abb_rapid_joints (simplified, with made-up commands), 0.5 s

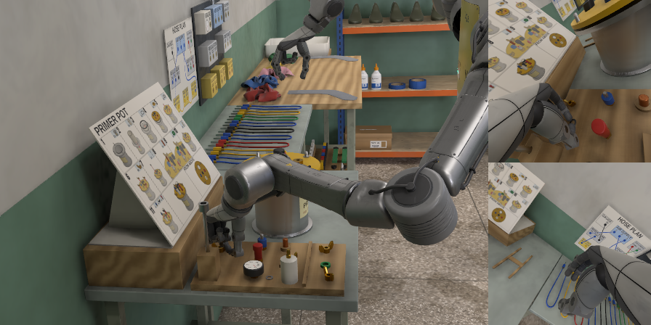R joints 71 95 -72 114 -105 52 -136, 563 -371 302, 0 0 -100, 100 1 0, 44, tips 14 20 134, 26 81 135, 7 81 136, -11 44 71. L joints 28 48 -37 99 58 -55 -7, 646 270 40, 0 1 -100, -71 70 0, 0, tips 18 -39 122, 19 -62 124, 7 -48 70, -11 -45 63. Torso joints 811. Base. Camera 365 1463 687, 18 -92 -34, -98 -17 -6
T_ROB_R: MoveAbsJ [71.1,95.1,-71.5,113.8,-104.7,52.0,-136.0], v10, fine, tool0;
T_ROB_R: g_MoveTo 44.5;
T_ROB_R: Set_thumb [13.6,20.4,134.1];
T_ROB_R: Set_index [25.7,81.1,135.2];
T_ROB_R: Set_middle [6.6,81.1,135.6];
T_ROB_R: Set_ring [-10.8,43.8,70.9];
T_ROB_L: MoveAbsJ [27.9,47.6,-37.1,98.7,58.1,-55.1,-6.6], v10, fine, tool0;
T_ROB_L: g_MoveTo 0.0;
T_ROB_L: Set_thumb [17.7,-38.7,122.2];
T_ROB_L: Set_index [18.7,-61.9,124.2];
T_ROB_L: Set_middle [7.2,-47.7,70.1];
T_ROB_L: Set_ring [-10.7,-45.2,62.7];
Set_torso [811.2];
Set_base [0.0,0.0,0.0];

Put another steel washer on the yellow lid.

T_ROB_R: MoveAbsJ [71.0,95.0,-71.6,113.8,-104.9,51.8,-135.9], v10, fine, tool0;
T_ROB_R: Set_thumb [13.8,20.6,134.1];
T_ROB_R: Set_index [25.6,81.4,135.1];
T_ROB_R: Set_middle [6.6,81.2,135.6];
T_ROB_R: Set_ring [-10.8,43.7,70.6];
T_ROB_L: MoveAbsJ [26.6,49.9,-34.8,113.8,54.9,-63.3,3.5], v200, fine, tool0;
T_ROB_L: Set_thumb [18.2,-43.1,120.5];
T_ROB_L: Set_index [19.1,-58.4,122.8];
T_ROB_L: Set_middle [7.2,-47.8,73.0];
T_ROB_L: Set_ring [-10.7,-44.7,64.3];
Set_torso [812.7];
